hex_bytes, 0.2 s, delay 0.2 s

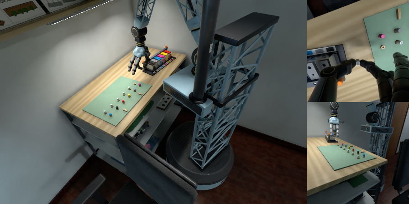R -149 681 1093, -6 100 -4, -79 -7 -61, 7, tips 0 -17 175, 30 106 171, 0 14 177, -30 105 171. Base. Camera 1606, -7 70 71, 100 9 0

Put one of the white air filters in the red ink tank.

76C5D9776800800800FFF8008008008007ED804800800800800800800800800800
